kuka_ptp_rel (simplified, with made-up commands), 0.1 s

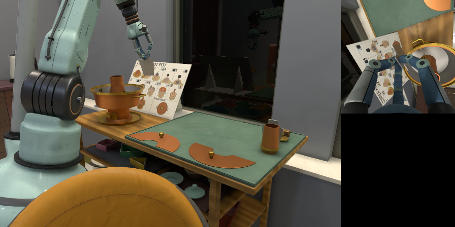R joints -50 17 74 -28 75 -91, 429 348 317, 31 -11 -94, -77 56 -32, 0, tips 0 -7 145, 10 6 146, -5 3 145. Torso joints 145. Base. Camera -163 -704 389, 55 79 -28, 82 -57 -1

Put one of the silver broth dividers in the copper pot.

PTP_REL {A1 -2.45, A2 1.52, A3 -2.67, A4 -0.04, A5 2.30, A6 1.12}
GRIP(0.0)
